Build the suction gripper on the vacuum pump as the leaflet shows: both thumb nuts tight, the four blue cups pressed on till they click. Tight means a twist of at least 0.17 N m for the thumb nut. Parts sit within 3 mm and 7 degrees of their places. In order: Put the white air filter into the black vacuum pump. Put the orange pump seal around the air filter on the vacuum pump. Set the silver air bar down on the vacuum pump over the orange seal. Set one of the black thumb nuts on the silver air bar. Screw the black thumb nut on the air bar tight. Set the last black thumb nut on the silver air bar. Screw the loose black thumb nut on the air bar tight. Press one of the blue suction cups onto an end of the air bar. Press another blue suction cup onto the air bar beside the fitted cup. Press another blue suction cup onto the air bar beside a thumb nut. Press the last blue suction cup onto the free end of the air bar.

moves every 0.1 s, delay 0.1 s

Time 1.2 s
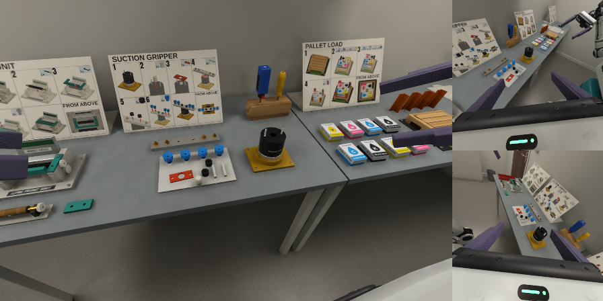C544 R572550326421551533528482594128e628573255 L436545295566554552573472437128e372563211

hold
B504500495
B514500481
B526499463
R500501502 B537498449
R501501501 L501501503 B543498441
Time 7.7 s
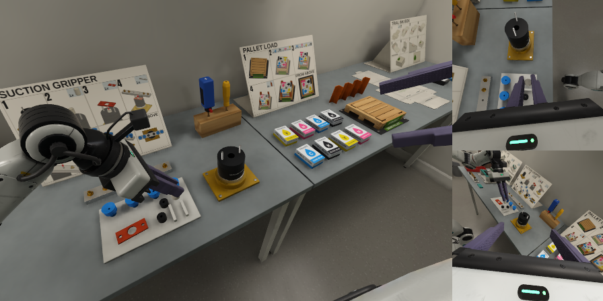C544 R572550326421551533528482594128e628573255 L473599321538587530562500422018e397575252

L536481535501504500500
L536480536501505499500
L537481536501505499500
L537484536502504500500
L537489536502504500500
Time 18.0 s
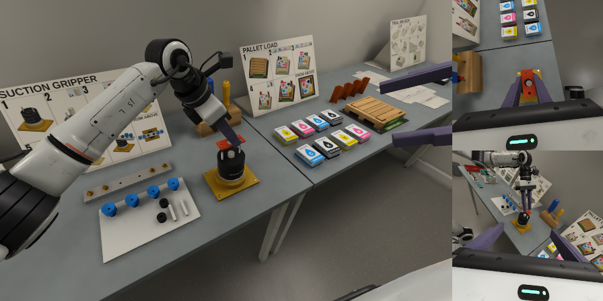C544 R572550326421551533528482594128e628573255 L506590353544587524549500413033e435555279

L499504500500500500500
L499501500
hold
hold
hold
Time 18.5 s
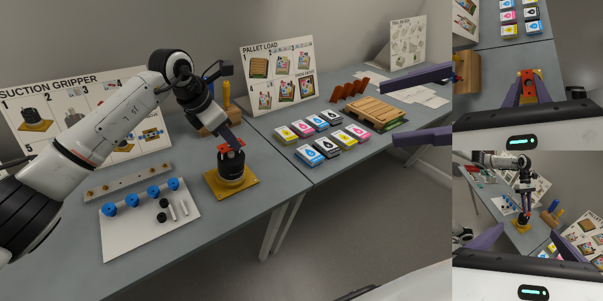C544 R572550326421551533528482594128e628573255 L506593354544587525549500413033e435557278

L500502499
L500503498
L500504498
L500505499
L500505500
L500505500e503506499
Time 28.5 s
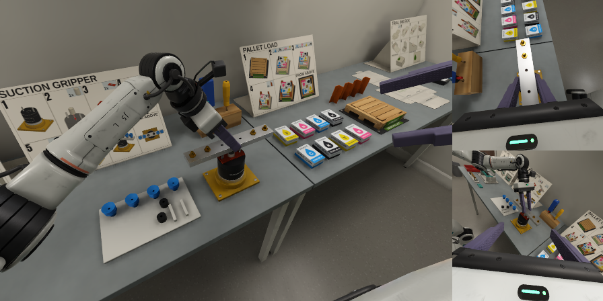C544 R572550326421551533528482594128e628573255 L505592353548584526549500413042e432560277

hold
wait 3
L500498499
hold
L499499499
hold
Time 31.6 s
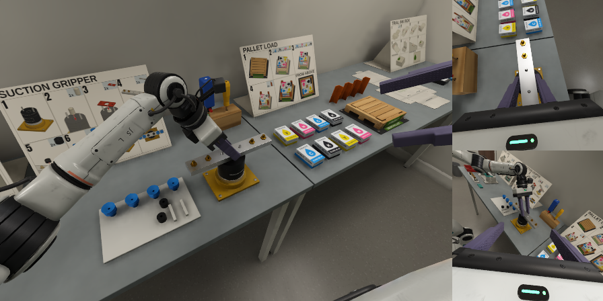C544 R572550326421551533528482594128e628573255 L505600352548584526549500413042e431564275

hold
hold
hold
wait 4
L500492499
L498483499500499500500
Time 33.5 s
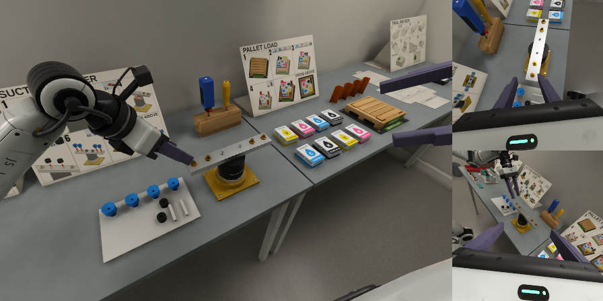C544 R572550326420551533528482594128e628573255 L470587336536583543576500435055e401568259

L452498477499487500500
L452498478499487501500
L453498477499487501500
L453497477499487500500
L452497477499487500500
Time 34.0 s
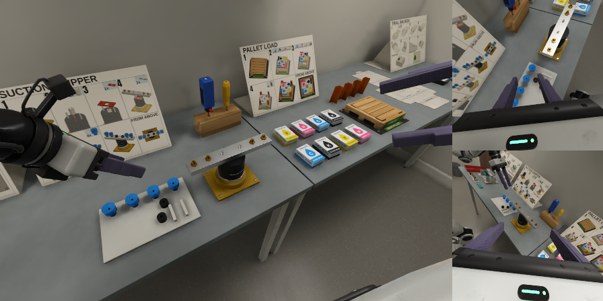C544 R572550326420551533528482594128e628573255 L444586323524583550590501457055e385569241

L452497477499487500500
L453497477499487500500
L453497477500487500500
L453497477500486500500
L453497476499486501500
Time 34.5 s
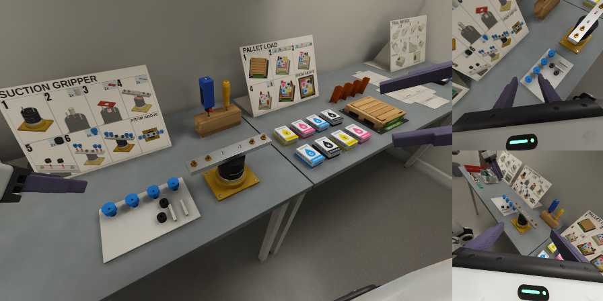C544 R572550326420551533528482594128e628573255 L417584310511583554598500481055e374565218

L452497476499487501500
L452497476500487500500
L452497476500487500500
L453497476499487500500
L456497478499488500500
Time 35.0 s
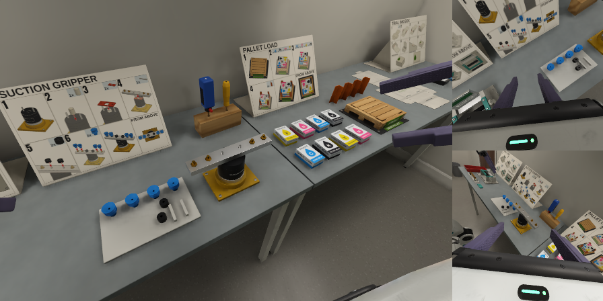C544 R572550326420551533528482594128e628573255 L391582296497583555600500507055e370551192

L461497480500489500500
L471497485500492501500
L482498491500495501500
L491500496500497500500
hold
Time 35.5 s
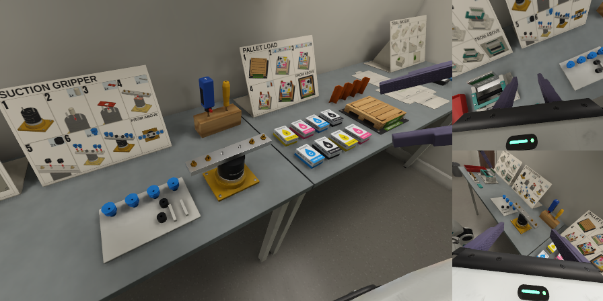C544 R572550326421551533528482594128e628573255 L372581287487584553597500524055e374527176

hold
hold
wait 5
R500502501499500501500
R500504502498501502500
R500506504496502503500e496506502
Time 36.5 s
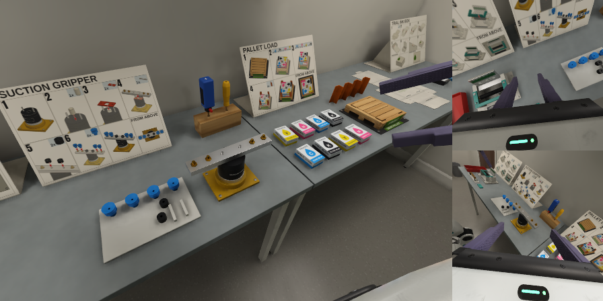C544 R572550326420551533528483594128e628573255 L372581287486584553597500525055e374527176

R500509506495502504500e494509505
R499512507494502505500e493511505
R498515508492503506500e492513505
R496517510490503507500e490515507 L500500500
R493520511489502507500e488516509
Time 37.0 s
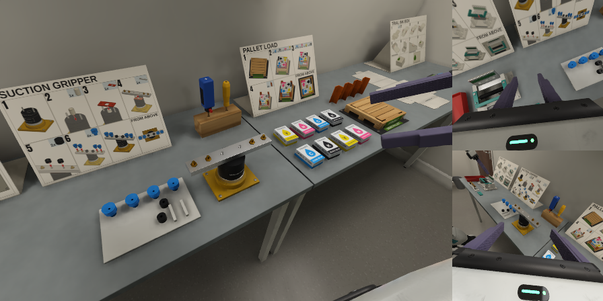C544 R571556329417547531533496594128e625578256 L372581287486584553597500525055e374527176

R489523512488502507500e486517510
R484524513487501508500e483519512
R478525513485500509500e481519515
R472526513484499508500e478519517
R466526512484498507500e475519520
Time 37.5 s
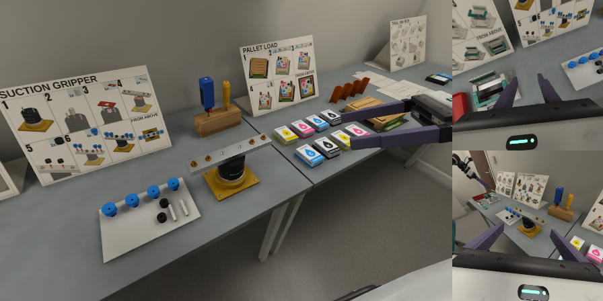C544 R564569336411541521533525591128e617588263 L372581287486584553597500525055e374527176

R459525511483496506500e472517522
R451524510483495505500e470515525
R445521508484493503500e468512527
R439518504484491501500e465509529
R435515499485490498500e463505530 L500500500
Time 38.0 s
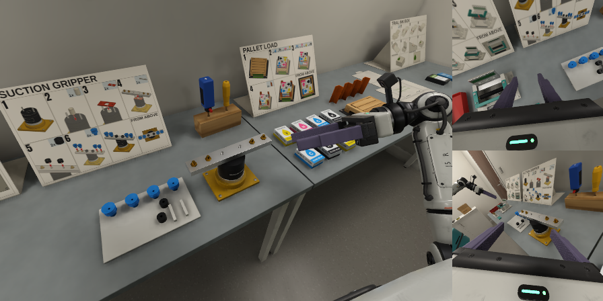C544 R539582341406535500520556580128e601596277 L372581287486584553597500525055e374527176

R432512495486489496500e462501530
R431509491488488494500e461496531
R430507486490488491500e459492531
R417513480491485489500 L497503501
R504503504500501503500e505503494 L495505503 B500500500
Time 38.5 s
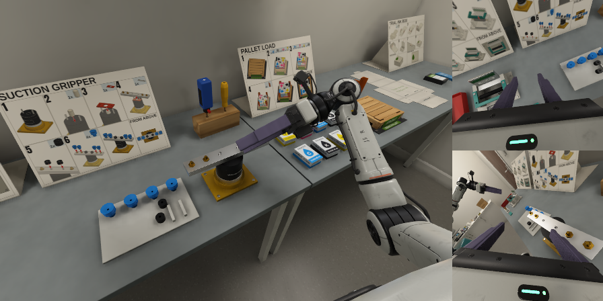C544 R506585340414544475517571568125e580594296 L371580287486583553597501525055e372527177

R535505509e523507483 B500500500
Re520508483 L500499502
R519505504499501503500 L503497502
L501499502
R503501500498500499460
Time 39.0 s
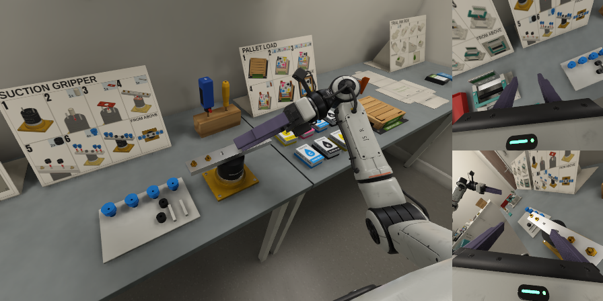C544 R508584340412542476515570570126e583594294 L372581287486584553597500525055e374527176

R504492500498500499460e510491504
R500481500500500496460e517480511
R490470498503500492500e514471520 L499500499
R477473495506500488460 L499501498
R466487491507499486460
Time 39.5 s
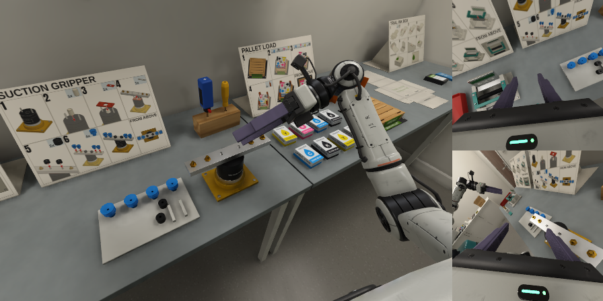C544 R507577340416548476519569570092e588587299 L372581287486584553597500525055e374527176

R458501489507499485460 L499500500
R456509489506499485460 L499500500
R457512489506499485460
R458514488506499485474e470481518
R458514489506500485500
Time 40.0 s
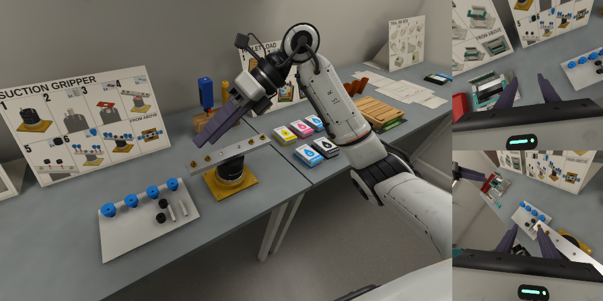C544 R485577334434573482535551578046e574577311 L372581286486584553597500525055e374527176

R458514489506500485500
R459517489505499485500e458476511
R462523490505499484500e459476507
R468530491505499484500
R476537492504499485500
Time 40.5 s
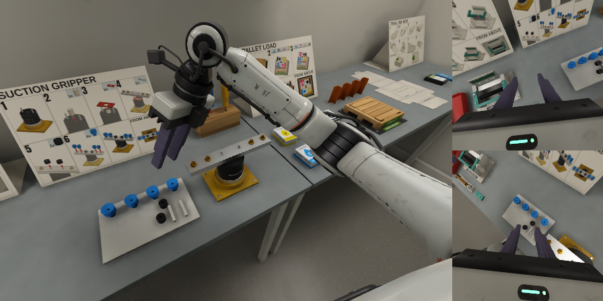C544 R462587328460591490547530583038e552564318 L372581287486584553597500525055e374527176

R485543495504499485500
R495548498504499484500
R501548499503499484500
R503544499503500486500
R502536499502500490500
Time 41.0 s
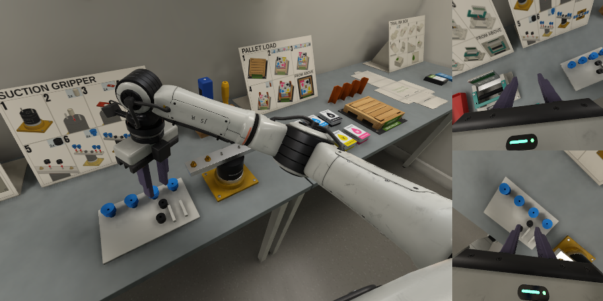C544 R455611325491599496551508586038e533562314 L372581286486584553597500525055e374527176

R501525500501499495500
R501514500
hold
hold
R499500500
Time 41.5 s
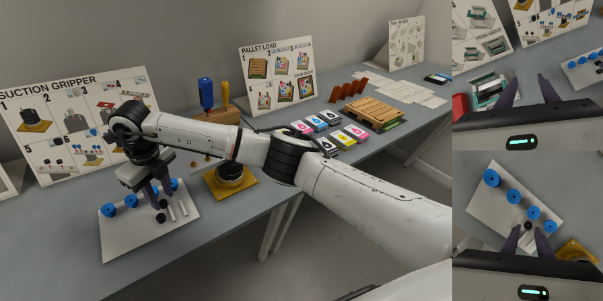C544 R456623325501600498550501586038e529565311 L372581286486584553597500525055e374527176

hold
hold
hold
R499506502501501500500
R497512503
R497514502
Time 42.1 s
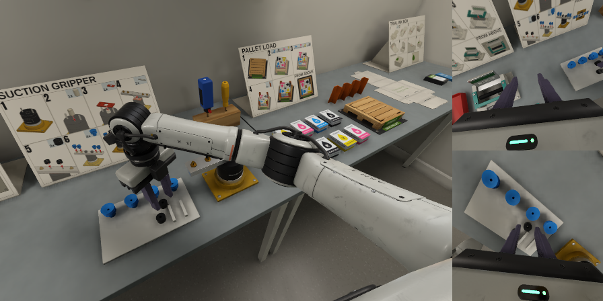C544 R455625326500600499551501586038e529565311 L372581286486584553597500525055e374527176

R499511501501500500500
R500506500
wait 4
R500500500500500500462
hold
hold
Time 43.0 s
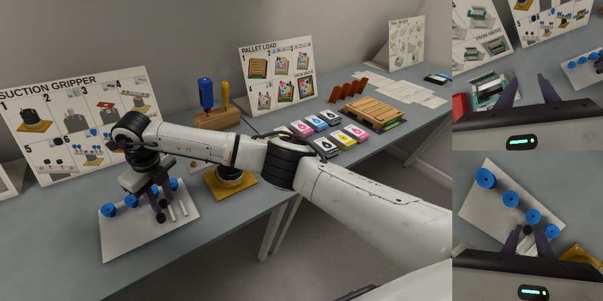C544 R455628326500600500551500586038e528567310 L372581286486584553597500525055e374527176

hold
hold
hold
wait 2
R500491500
R500480500500498500500
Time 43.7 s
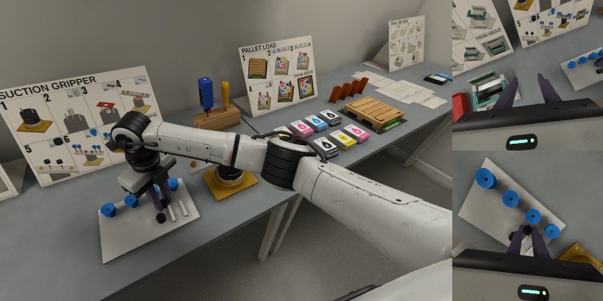C544 R455628326500600500551500586022e528567310 L372581286486584553597500525055e374527176

R500466501500489500500e499486505
R500455501500480500500e498480506
R502450501500476500500e499470509
R506450503500475499500e505457512
R516454508500474499500e515455514
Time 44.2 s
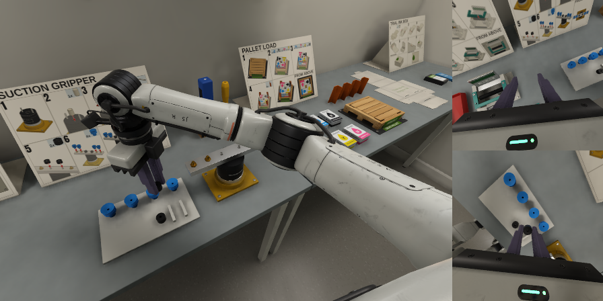C544 R456606327500600501523499597022e528557314 L372581287486584553597500525055e374527176

R525459513499474500500e525456514
R534471518499475500500e533468513
R541481521499475500500e538483510
R545490523499474499500e539493508
R545495524500474499500e541490505
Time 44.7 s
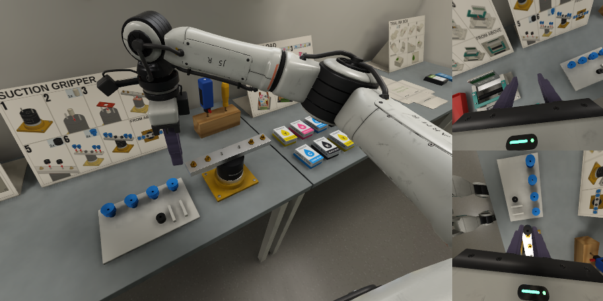C544 R473589336499600500473499596022e543538321 L372581286486584553597500525055e374526176

R545497524500474499500e539490503
R546497524500474499500
R546498524500474499500
R545500524500475500500
R541505522500476500500 L500500500
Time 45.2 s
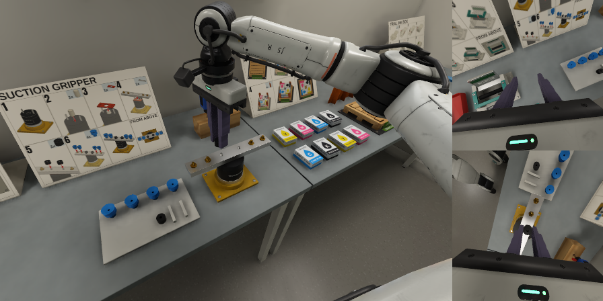C544 R498588349500600500430499572022e565536322 L372582287486584553597500525055e374526176

R534511518500480499500
R519515510500488499500
R505515503
R499509500
R499503500
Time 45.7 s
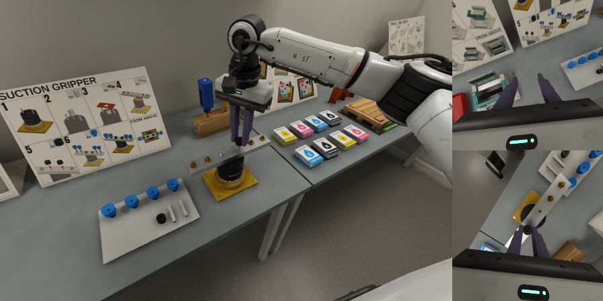C544 R510594355500600500415500553022e576539321 L372582286486584553597500525055e374526176

hold
hold
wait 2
R500502500
R500503500
R500504500
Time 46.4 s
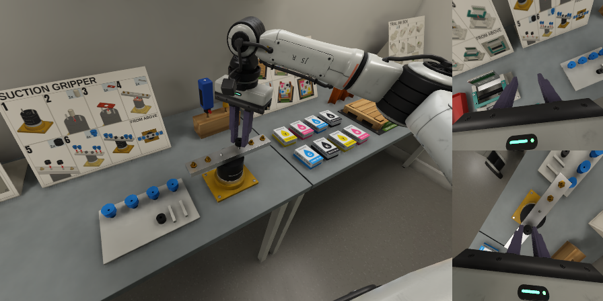C544 R510595356500600500415500553022e576539321 L372582287486584553597500525055e374527176

R500504500
R500504500
R500504500
R500504500
R500504500
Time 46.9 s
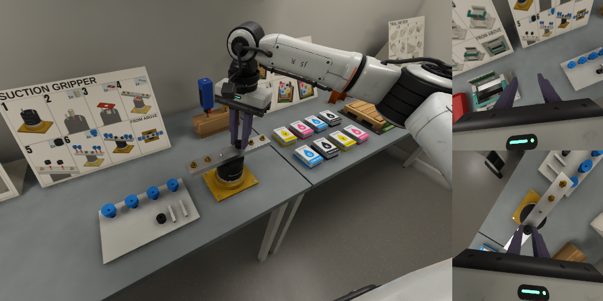C544 R510597356500600500415500553022e576540321 L372582287486584553597500525055e374527176

hold
R501500501501500500500
hold
hold
R501500500500523500500
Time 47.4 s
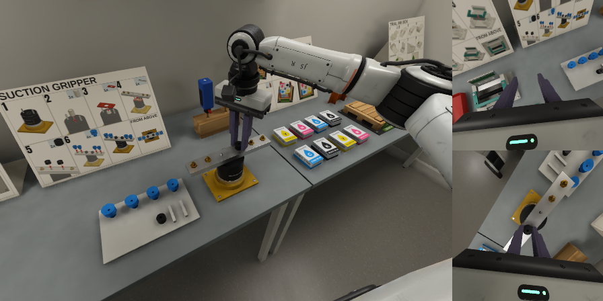C544 R510598355500600500415500553022e576540321 L372582287486584553597500525055e374527176

R501500500500546500500
R500500500500554500500
R500500500500554500500
R500500500500554501500
R500500500500554501500
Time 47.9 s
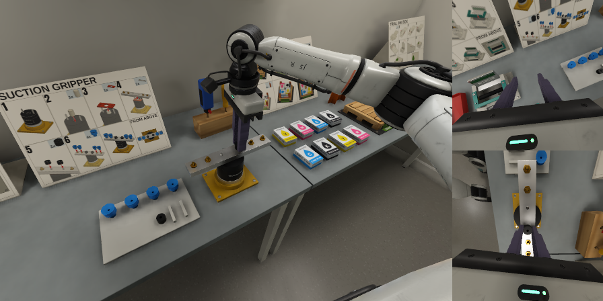C544 R510598355500600500475500597022e576541321 L372582287486584553597500525055e374527176

R500500500500554500500
R500500500500554500500
R499500500500554500500
R499500500500554500500
R499500500500554501500
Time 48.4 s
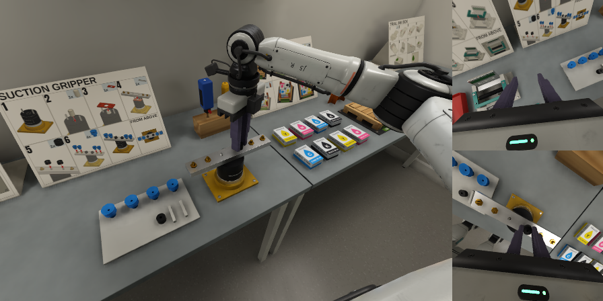C544 R510598355500600500570500571022e575542321 L372582287486584553597500525055e374527176

R499500500500554501500e501499500
R499500501500554501500
R499500501500554501500
R499500501500554501500
R499500501500554501500
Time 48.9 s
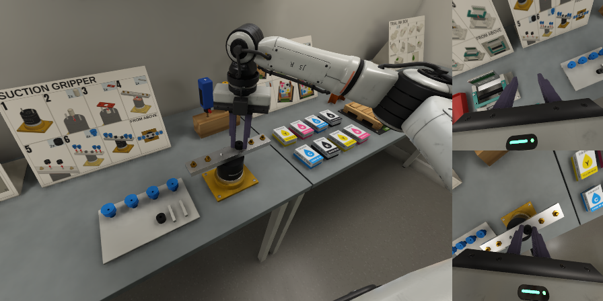C544 R509597355500600500597500475022e575542321 L372582287486584553597500525055e374527176

R500500501500554501500
R500500501500554501500
R500500501500555501500
R500500501500551501500
R500500501501531501500
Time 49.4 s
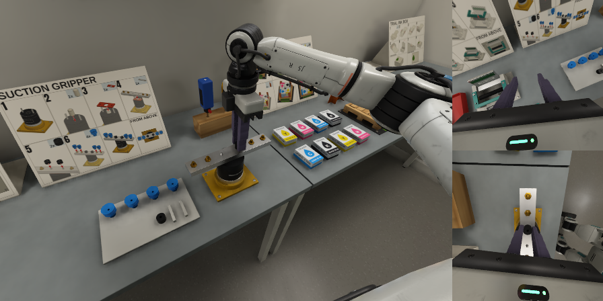C544 R509597355500600500528500404022e575543321 L372582287486584553597500525055e374527176

R500500501501510500500
hold
hold
R500500501500500500510
R500500501500500500509
hold
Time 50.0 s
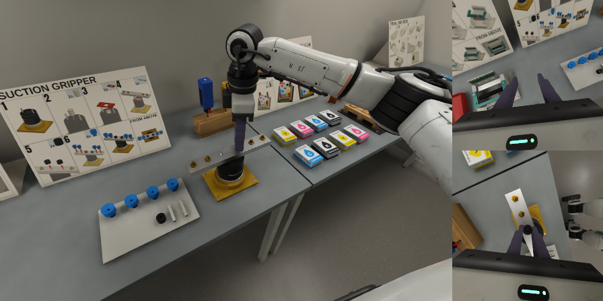C544 R509597355500600500500500400022e575543321 L372582287486584553597500525055e374527176

hold
R500500500500487500500
R500500499500465500500
R500500499501451500500
R500500500501446500500
